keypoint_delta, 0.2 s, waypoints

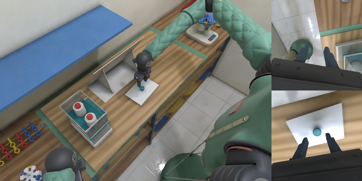R 40 921 694, 0 100 0, 66 0 75, 52. L -227 772 128, 0 100 0, -38 0 92, 43. Base. Camera 1021, 0 82 57, 100 0 0

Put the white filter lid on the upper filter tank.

R501510500 L500500501501500499500499499 B500500500
